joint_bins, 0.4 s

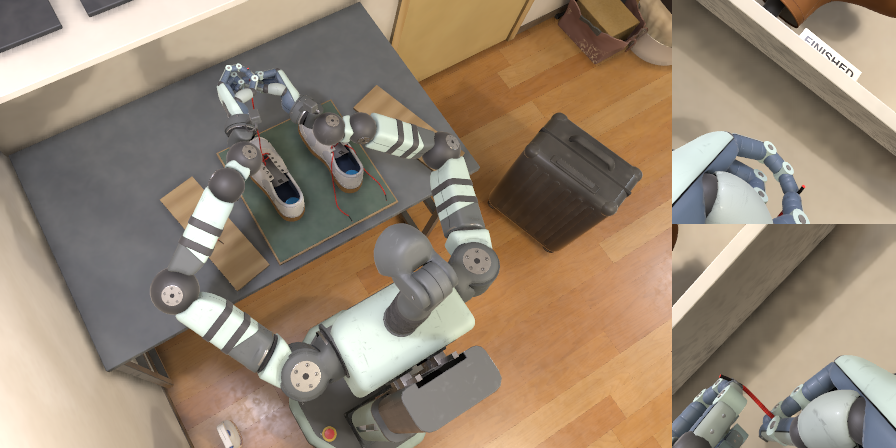R joints 85 27 119 97 16 44 -4, 643 23 1205, 47 87 13, 88 -47 0, 0, tips 12 36 105, 14 42 105, 5 37 57, -8 34 51. L joints 111 34 100 94 34 34 22, 642 17 1243, 51 -86 -1, -86 -51 -1, 0, tips 16 -33 91, 19 -43 92, 6 -38 53, -9 -36 47. Torso joints 639. Base. Camera -30 280 2260, 27 -23 -94, -51 -86 6

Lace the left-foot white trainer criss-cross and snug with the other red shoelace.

128 128 128 128 128 128 128 0 128 128 128 128 128 128 128 128 128 128 128 128 128 128 128 128 128 128 128 0 128 128 128 128 128 128 128 128 128 128 128 128 128 128 128 128
